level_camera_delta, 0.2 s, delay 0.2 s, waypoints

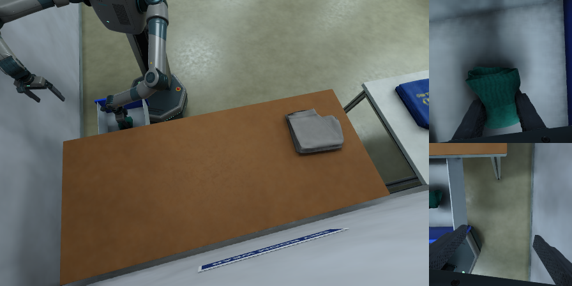R -893 1052 697, 0 100 0, -100 0 -7, 124. L -573 1368 720, 0 100 0, -24 0 97, 43. Base. Camera 2034, 3 92 39, 100 -4 0

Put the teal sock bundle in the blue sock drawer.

R501500500500500500499 L500512500500499500499 B500500500
